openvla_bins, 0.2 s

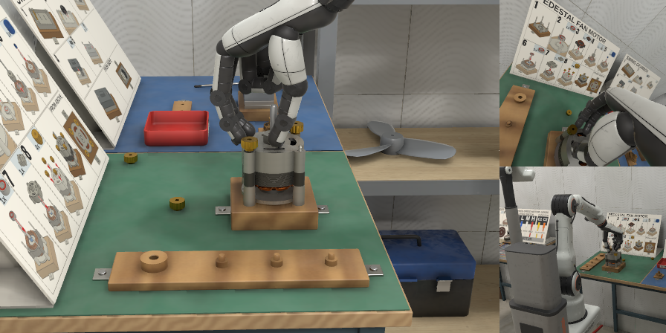R 12 -48 941, -1 92 39, -91 -17 39, 26, tips 21 42 177, 34 91 177, 9 89 177, -14 57 94, -31 56 84. Camera 450, 0 -92 -39

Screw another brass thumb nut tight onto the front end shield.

115 129 128 128 128 128 47 128 128 128 128 128 128 128 129 128 128 128 128 128 128 128
